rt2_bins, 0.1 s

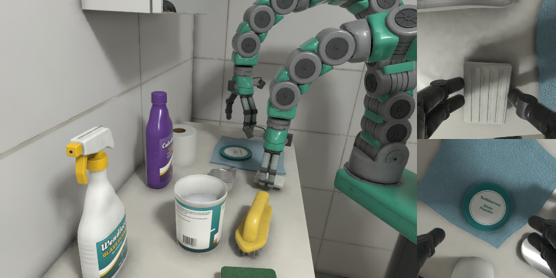R 477 -411 123, 0 0 -100, -9 100 0, 98, tips 0 -59 146, 12 57 146, -12 57 147. L 478 -209 30, 2 -3 -100, -66 -75 1, 49, tips 0 33 145, 12 -33 147, -12 -33 147. Camera 936 410 442, -37 -85 -38, -92 38 5

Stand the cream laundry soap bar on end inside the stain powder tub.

0 128 128 128 128 128 128 86 128 129 128 128 124 128 128 125 128 131 130 141 115 119 123 185 128 128 128 128 128 128 128 128 128
